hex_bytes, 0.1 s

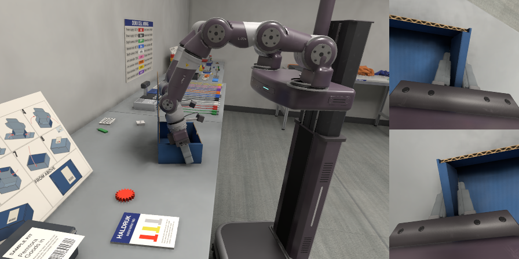R -26 456 1121, 33 93 15, 17 10 -98, 18. L 7 457 882, 35 94 -6, 10 -10 -99, 18. Base. Camera 478, 2 36 93, 100 -6 0

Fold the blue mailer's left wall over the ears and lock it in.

8178037B47A87D180093C8158037B085F7D57F6930800800800
